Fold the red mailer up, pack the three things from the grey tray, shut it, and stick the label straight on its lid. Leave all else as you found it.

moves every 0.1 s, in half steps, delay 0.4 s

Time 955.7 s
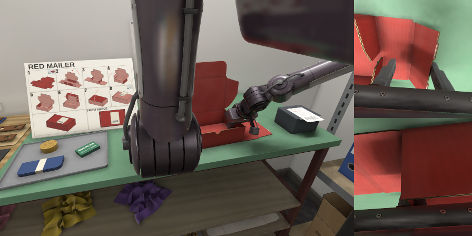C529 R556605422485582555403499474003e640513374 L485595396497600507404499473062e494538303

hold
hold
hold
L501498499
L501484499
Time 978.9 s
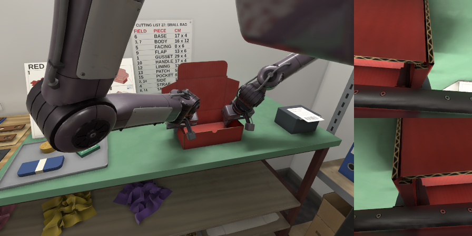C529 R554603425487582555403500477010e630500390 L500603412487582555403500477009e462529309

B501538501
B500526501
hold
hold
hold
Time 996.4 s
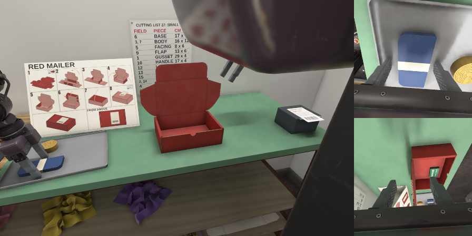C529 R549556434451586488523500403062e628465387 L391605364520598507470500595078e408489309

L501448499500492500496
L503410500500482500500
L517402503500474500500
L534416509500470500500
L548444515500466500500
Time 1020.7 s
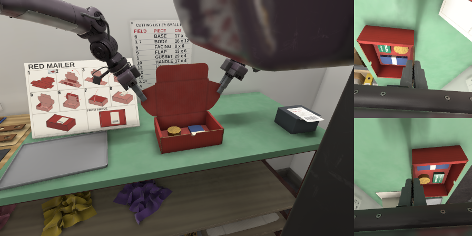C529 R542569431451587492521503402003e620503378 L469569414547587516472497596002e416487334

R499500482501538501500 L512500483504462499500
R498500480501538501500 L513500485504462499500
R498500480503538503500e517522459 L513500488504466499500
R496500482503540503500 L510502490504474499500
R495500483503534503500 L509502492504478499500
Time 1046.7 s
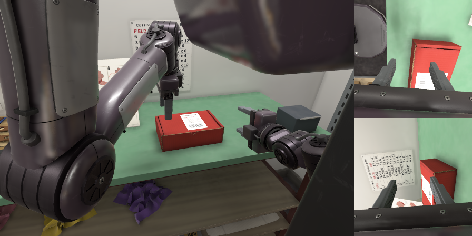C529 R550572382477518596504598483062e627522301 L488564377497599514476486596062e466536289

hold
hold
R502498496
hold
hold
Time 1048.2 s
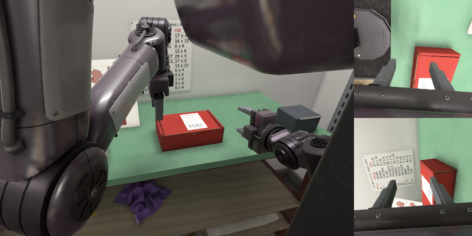C529 R550573381477518596504598483062e627522301 L484563374497599514476486596062e466535283

done
